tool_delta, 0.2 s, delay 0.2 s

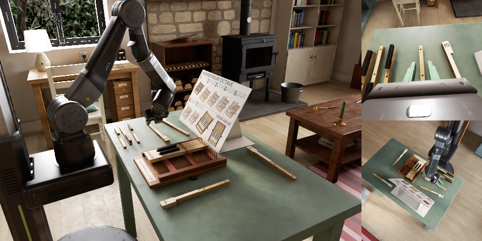R -161 538 1262, -32 71 63, 89 0 46, 30. Base. Camera 581, -1 39 92, 100 3 0

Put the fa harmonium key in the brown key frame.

R490500515500500500500 B500500500
